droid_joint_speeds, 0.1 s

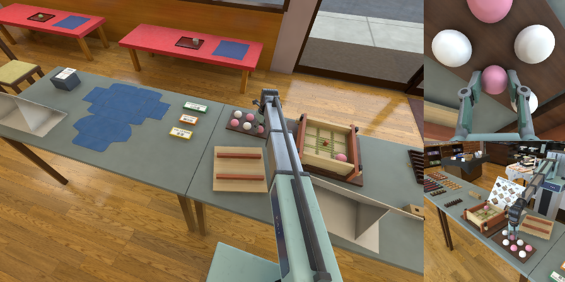R joints -14 80 170 170 0 -80 -30, 814 191 28, 0 0 -100, 70 -71 0, 40. Torso joints 704. Base. Camera 25 195 886, 57 20 -79, 33 -94 0

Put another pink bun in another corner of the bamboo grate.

[0.01, 0.09, -0.007, -0.007, 0.00, -0.09, -0.01, 0.61, 0.000, 0.000, 0.000, 0.00]
